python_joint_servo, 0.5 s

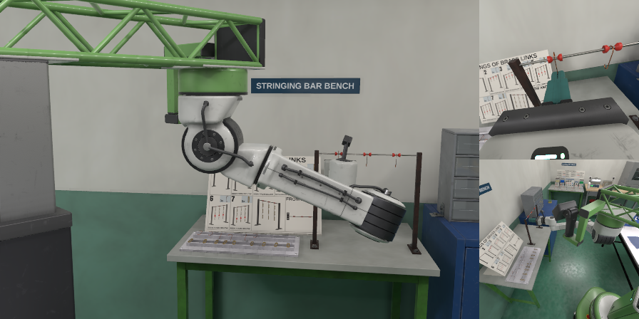R joints 52 67 -98 102 -20 -16 -94, 978 129 1093, 80 60 -7, 60 -80 0, 0. Torso joints 428. Base. Camera -325 -743 1337, 69 71 -14, 71 -70 0
arm.servo_j([0.907, 1.165, -1.718, 1.785, -0.341, -0.274, -1.641])
arm.gripper.move(0.000)
torso.move(0.428)
base.move(0.000, 0.000, 0.000)

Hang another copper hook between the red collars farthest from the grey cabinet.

arm.servo_j([0.902, 1.054, -1.660, 1.746, -0.418, -0.219, -1.674])
